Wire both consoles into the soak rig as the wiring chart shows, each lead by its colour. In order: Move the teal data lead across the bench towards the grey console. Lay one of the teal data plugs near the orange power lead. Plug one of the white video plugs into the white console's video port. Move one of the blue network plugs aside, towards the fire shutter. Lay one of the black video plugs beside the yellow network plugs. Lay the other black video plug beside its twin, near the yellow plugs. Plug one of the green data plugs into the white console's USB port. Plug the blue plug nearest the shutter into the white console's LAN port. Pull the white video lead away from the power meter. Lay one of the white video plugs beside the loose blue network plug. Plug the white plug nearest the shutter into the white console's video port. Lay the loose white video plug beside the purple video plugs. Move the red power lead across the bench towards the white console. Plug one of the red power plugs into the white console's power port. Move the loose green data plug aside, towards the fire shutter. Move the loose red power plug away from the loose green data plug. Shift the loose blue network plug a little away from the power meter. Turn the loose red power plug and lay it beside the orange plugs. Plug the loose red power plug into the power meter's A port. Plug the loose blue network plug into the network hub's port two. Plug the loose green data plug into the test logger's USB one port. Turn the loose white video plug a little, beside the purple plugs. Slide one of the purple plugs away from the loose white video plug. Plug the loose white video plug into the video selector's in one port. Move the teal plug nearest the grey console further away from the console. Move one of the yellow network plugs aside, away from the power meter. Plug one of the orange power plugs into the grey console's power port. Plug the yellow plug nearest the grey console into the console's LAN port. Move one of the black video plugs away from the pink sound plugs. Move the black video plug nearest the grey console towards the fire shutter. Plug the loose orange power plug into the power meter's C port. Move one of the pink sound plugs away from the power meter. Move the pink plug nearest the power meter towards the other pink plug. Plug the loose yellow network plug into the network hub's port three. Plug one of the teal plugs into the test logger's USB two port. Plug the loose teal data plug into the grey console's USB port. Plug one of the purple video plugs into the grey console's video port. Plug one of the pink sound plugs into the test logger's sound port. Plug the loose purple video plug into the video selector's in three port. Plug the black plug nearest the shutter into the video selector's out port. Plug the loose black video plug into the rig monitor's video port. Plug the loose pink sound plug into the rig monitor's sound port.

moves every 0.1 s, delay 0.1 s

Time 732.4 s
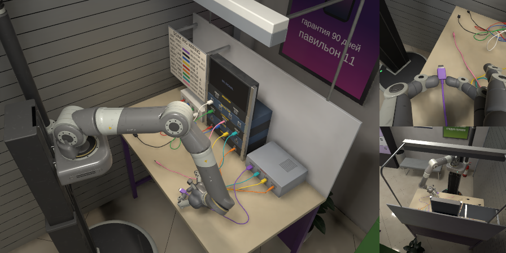C543 R493822482448559562568485572012t500480658i530601674m500516661r470605672e487694465

R502485502512500514500i500496502m500486492r500496502
R503479503513500514500i500497501
R504470505512501512500r500498501
R507461508508503508500i500498501r500498501e495492482
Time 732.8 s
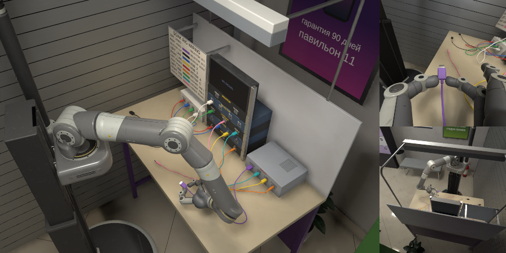C543 R494812483438536570570486570012t500480658i530596676m500515661r470599675e487704455

R510455512504506505500e493473486
R513455515502511502500e492463491
R516459518501516501500
R520467521501518501500
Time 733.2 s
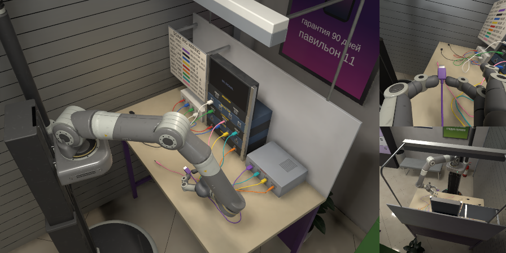C543 R499793489446530579579487559012t500480658i530595676m500515661r470598676e484693450

R523474524501518501500
R526482526501518501500
R527489527500518500500
R526492526500518500500
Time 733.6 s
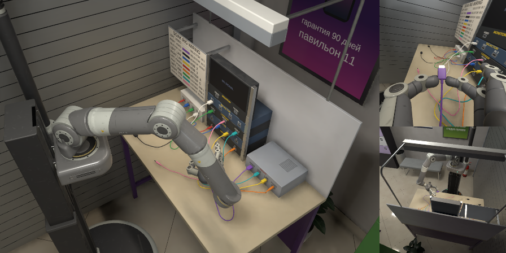C543 R511783500469529591593488536012t500480658i530595677m500515661r470598676e480681450

R524492525500519500500
R522493523500519500500
R519493521500518500500
R517494520500518500500
